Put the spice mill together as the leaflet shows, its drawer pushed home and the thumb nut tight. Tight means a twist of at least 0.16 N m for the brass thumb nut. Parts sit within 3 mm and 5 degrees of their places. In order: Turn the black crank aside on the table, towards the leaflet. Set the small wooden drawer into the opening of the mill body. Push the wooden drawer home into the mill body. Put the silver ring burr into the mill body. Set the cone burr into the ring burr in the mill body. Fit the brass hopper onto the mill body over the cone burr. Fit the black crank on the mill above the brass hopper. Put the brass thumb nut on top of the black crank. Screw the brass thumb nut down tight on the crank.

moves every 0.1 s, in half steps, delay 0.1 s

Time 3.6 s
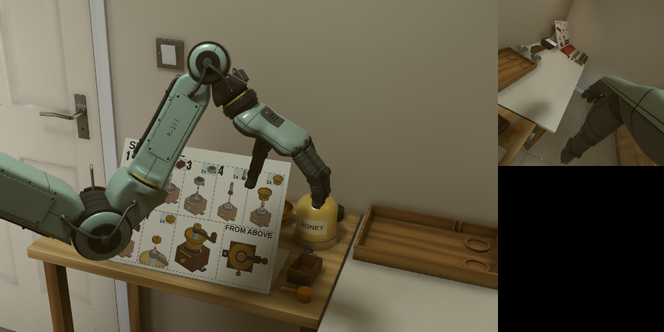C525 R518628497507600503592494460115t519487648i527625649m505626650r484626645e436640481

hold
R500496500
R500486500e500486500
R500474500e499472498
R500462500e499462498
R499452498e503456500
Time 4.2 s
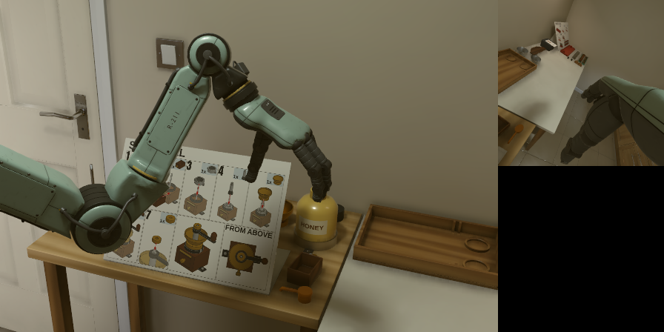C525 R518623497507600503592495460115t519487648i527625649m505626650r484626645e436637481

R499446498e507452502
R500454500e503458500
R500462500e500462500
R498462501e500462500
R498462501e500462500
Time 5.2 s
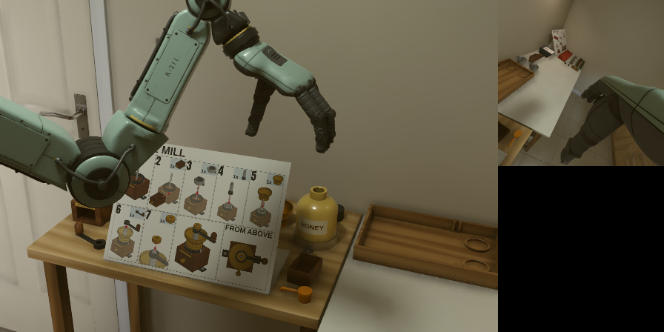C525 R518600497507600503592494460115t519487648i527625649m505626650r484626645e437614482

R500462500e500462500
R500464500e499464498
R500468500e496466498
R499478498e493474498
hold
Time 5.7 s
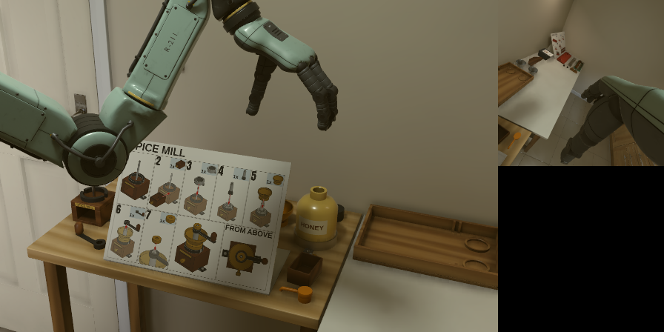C525 R518591497507600503592494460115t519487648i527625649m505626650r484626645e436604482

R500498500
hold
hold
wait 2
Ri499500500m500492500r500498500
Ri496500500m500469494r500477500
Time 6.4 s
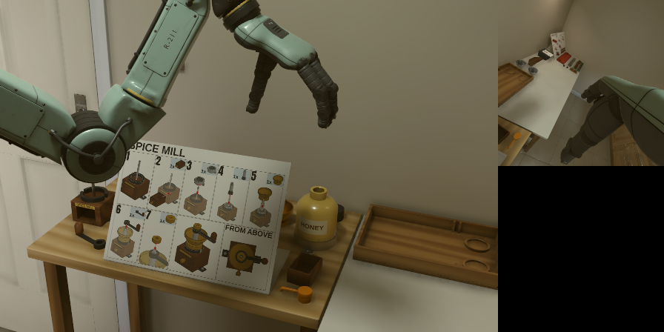C525 R518590497507600503592495460115t519487648i527625649m505626650r484626645e436602481

Ri494500499m501440472r501439484
Ri494500499m502438447r502427449
Rm503462453r502450438
Rm502487472r502483452
Rm501497492r501499484
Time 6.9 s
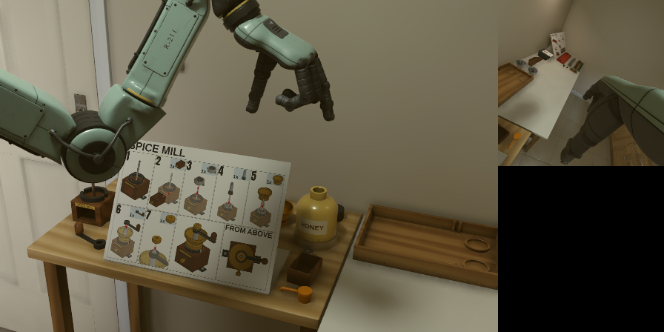C525 R518590497507600503592494460084t519487647i520625648m507555602r486549600e436602481

Rm500499493r501500494
hold
R498502501500498500500t500502501i499492502
R493514511500490500500t500505501i499488502
R488530520499478498500t500508501i500486501
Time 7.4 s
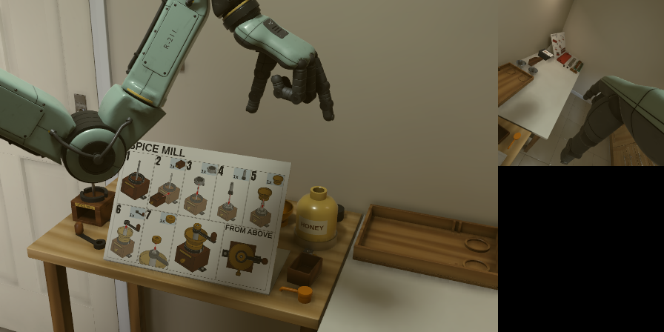C525 R518590497507600503592494461082t519487648i520623649m508553590r487548580e436603481

R479556532499466498500t500510501i500488500
R469580542500456497500t500510501i500490500
R460594547500450497500t500507500i500490496
R454600549500446497500t500505499i500489490
R447600549500446497500t500503498i502490485
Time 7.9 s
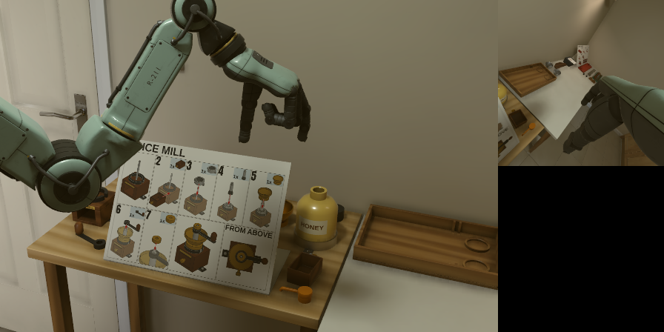C525 R511607506508600504600493494057t520501651i519603649m508553590r487548580e424616476

R440598550500446497500t500506499i502493486
R434592552499446498500t500508499
R430586553499448498500t500509495i501497495
R424582552500450497500t500510489
R417578550502452499500t501511483i500499499
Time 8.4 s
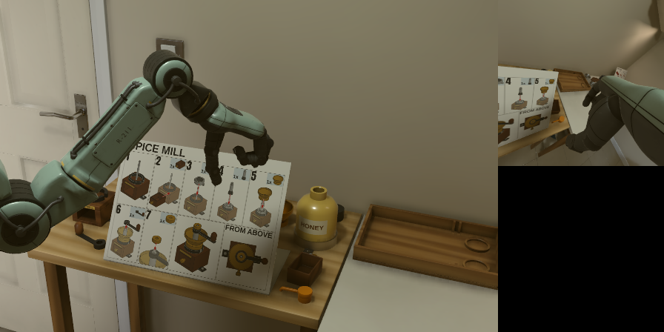C525 R495633520507600506590491543042t520511648i522590631m508553590r487548580e404630468

R410570550499454498500t501511490i500498499
R407564550499456498500t500509502i501491497m500500497r500501497
R404560553499458498500t500498501i500501500m500499500r499500500
R401554552499460498500t501499496i500501501m500500501r500500501
R398548552498464497500t501498491i499505502
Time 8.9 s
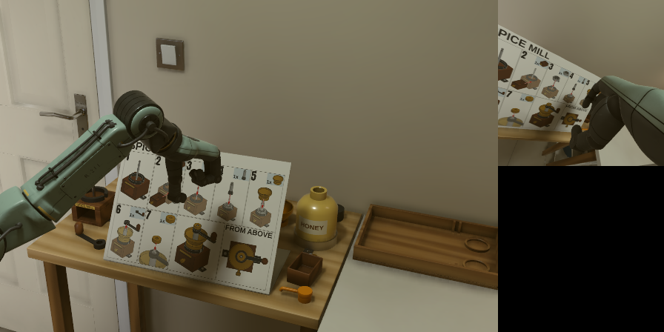C525 R470652534507600507564490577024t521525638i523584628m508552588r487549578e386637463

R396544552498468497500
R396540552498470497500
R394538553499472496500i500501500
R394536553499474496500
R395536554498476497500
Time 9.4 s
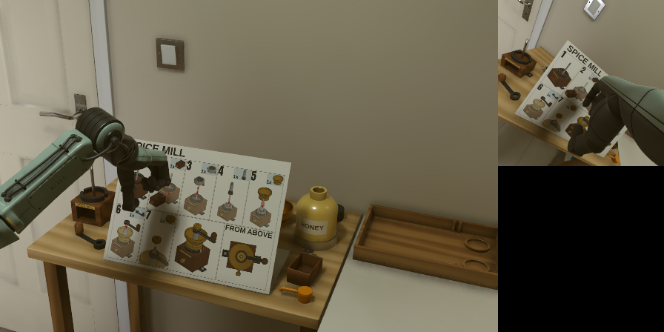C525 R442664548509599507537490592029t522523629i522589630m508553590r487548580e373639458

R395538557496478495500
R396540559498480494500
R400542561498482494500
R407548563498484494500
R422558566497486492500
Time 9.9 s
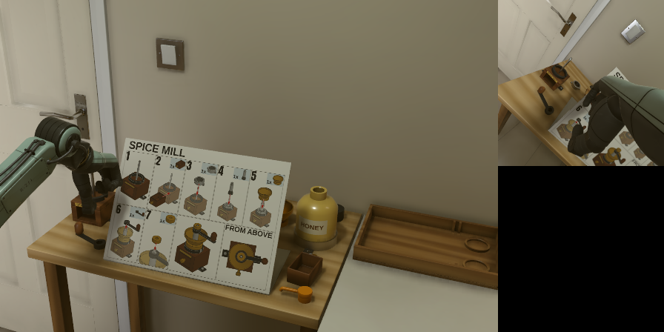C525 R414675563514599505517492598029t522523629i522590630m508553590r487548580e367640456

R443566563497490492500
R474570551496496495500
R504568538496502495500
R524560521498504497500
R534548511499504498500
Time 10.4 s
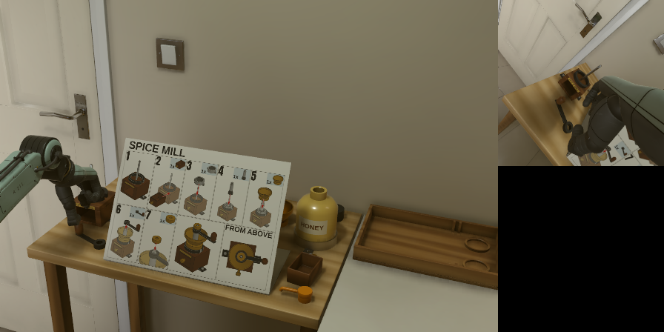C525 R402692578520598501510496599029t522523629i522590630m508553590r487548580e368639464

R535538503499506498500
R527528499
R516522498
R510514500502502499500
hold
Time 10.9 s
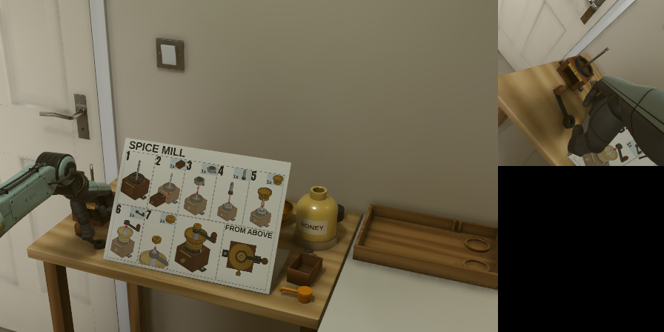C525 R409702579521598500513498599029t522523629i522590630m508553590r487548580e370638468

hold
R500500500
hold
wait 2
R502518499t500503500i500496500
R503538498498500501500t501504500i501495500
